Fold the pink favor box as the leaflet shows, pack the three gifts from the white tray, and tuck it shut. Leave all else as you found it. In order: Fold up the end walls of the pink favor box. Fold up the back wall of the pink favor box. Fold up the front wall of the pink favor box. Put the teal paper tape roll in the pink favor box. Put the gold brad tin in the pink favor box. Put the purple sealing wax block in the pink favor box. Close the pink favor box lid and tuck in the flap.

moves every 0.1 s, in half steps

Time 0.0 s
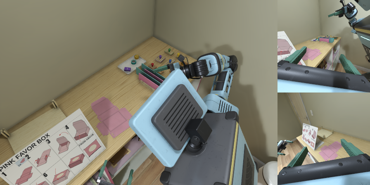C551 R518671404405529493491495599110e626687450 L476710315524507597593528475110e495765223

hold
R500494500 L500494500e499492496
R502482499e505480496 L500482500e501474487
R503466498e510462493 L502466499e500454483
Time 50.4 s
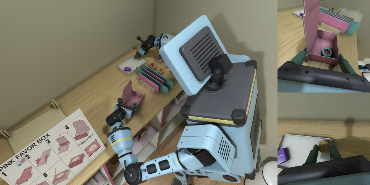C551 R491756552448582525543500590037e589700507 L485751426538550578590500456092e495734313

hold
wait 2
R502472493e512480508
R508446482
R521436458
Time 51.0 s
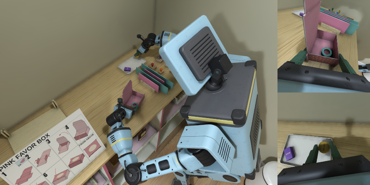C551 R492749549448582525543500590037e592697509 L485751426538550578590500456092e495735313

R530442431
R539444413500502500500
R542446405
R540450402
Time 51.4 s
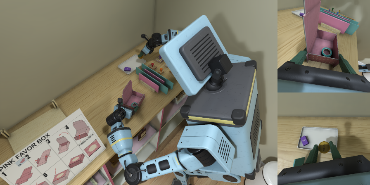C551 R500737530448581526544499590037e605691514 L485751426538550578590500456092e495735313

R536452400
R527462397499502498500
R517474395e494484500
R506488391499504498500
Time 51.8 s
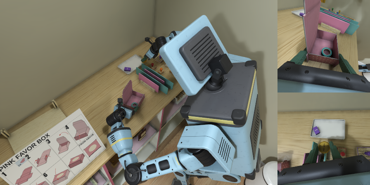C551 R506729508448581527546499589037e609688515 L485751426538550578590500456092e495735313

R498498391499504498500
R487510387499504498500
R480516385499504498500
R477520385499504498500e418506473
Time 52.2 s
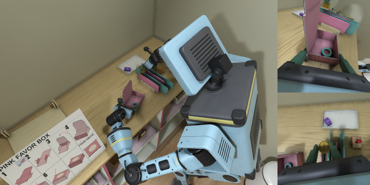C551 R503731484450582528549500587037e597689512 L485751426538550578590500456092e495735313

R476522383500504500500e412506465
R476522383500504500500e411514458
R476524386500504500500e407516448
R472520394500504500500
